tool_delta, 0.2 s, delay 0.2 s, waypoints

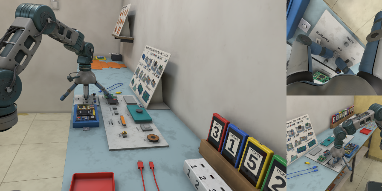R -255 383 986, 7 100 1, -22 0 97, 14, tips 0 -16 127, 121 0 141, 0 17 128, -121 0 141. Camera 389, 3 31 95, 99 -11 0

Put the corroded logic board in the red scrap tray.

R494479468500500500501t500500500i503500497m500499499r497500498
